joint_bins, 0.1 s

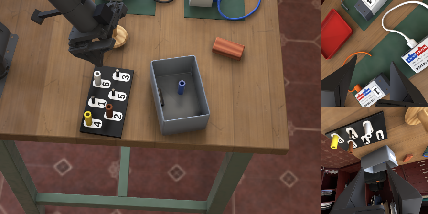R joints 1 -28 128 45 96 8, 313 -306 951, 58 -9 -81, 15 99 0, 50. L joints -18 -32 143 42 76 113, 325 302 920, 50 -8 -86, -70 -62 -34, 75. Camera 457 -899 1866, -1 47 -88, 99 12 5

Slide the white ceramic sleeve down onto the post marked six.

128 128 128 129 128 128 169 128 128 128 128 128 128 255
